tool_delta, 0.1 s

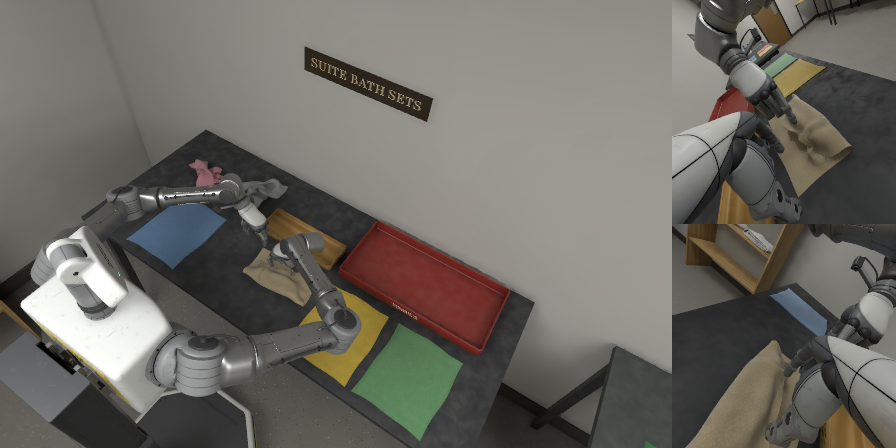R -121 1360 908, 0 100 0, -89 0 46, 46, tips 12 8 134, 16 94 136, 7 47 80, -11 44 71. L -227 1335 1025, 1 100 0, -83 1 55, 45, tips 12 -8 134, 16 -93 135, 6 -47 81, -11 -43 71. Base. Camera 1433, 4 77 64, 100 -6 0

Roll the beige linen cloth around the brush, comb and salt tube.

R504509510500500499499t500501500i500500500m500500500r500500500 L501502499500500500500t500499500i500500500m500500500r500500500 B500500500
